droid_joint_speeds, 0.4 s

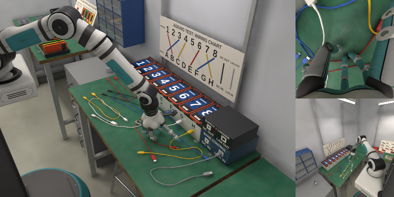R joints 40 60 79 16 34 119, 589 -387 17, 20 3 -98, -97 -15 -20, 20, tips 0 -18 147, 113 -37 129, 11 14 146, -11 15 146, -113 -37 129. Torso joints 737. Base. Camera 83 -1174 861, 42 71 -57, 86 -51 -1

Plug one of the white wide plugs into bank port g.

[-0.02, -0.23, 0.50, 0.06, -0.25, -0.01, 0.87, 0.000, 0.000, 0.000, 0.000, 0.000, 0.000, 0.000, 0.000, 0.000, 0.000, 0.000, 0.000, 0.000, 0.000, 0.000, 0.000, 0.000, 0.000, 0.000]
